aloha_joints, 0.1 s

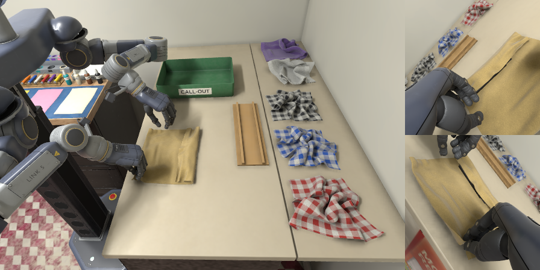R joints 76 84 -95 143 56 -65 47, 332 -161 31, 0 0 -100, 91 42 0, 0, tips 15 41 125, 22 52 126, 5 49 125, -13 47 122, -28 49 109. L joints 24 78 -81 125 43 -96 76, 398 12 66, 8 -2 -100, -96 26 -9, 16, tips 15 -31 124, 21 -62 125, 4 -63 125, -12 -63 122, -28 -65 109. Torso joints 560. Base. Camera 602 -637 641, -7 71 -70, 100 4 -7
[0.413, 1.358, -1.420, 2.174, 0.742, -1.681, 1.331, 0.17, 0.015, -0.031, 0.124, 0.021, -0.062, 0.125, 0.004, -0.063, 0.125, -0.012, -0.063, 0.122, -0.028, -0.065, 0.109, 1.329, 1.458, -1.650, 2.487, 0.983, -1.139, 0.821, 0.00, 0.015, 0.041, 0.125, 0.022, 0.052, 0.126, 0.005, 0.049, 0.125, -0.013, 0.047, 0.122, -0.028, 0.049, 0.109, 0.560, 0.000, 0.000, 0.000]

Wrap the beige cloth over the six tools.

[0.415, 1.354, -1.421, 2.183, 0.743, -1.687, 1.335, 0.30, 0.015, -0.024, 0.124, 0.021, -0.069, 0.125, 0.004, -0.070, 0.125, -0.012, -0.070, 0.122, -0.028, -0.072, 0.109, 1.329, 1.458, -1.650, 2.488, 0.983, -1.139, 0.821, 0.00, 0.021, 0.080, 0.101, 0.019, 0.027, 0.114, 0.005, 0.041, 0.120, -0.013, 0.047, 0.122, -0.027, 0.049, 0.110, 0.560, 0.000, 0.000, 0.000]
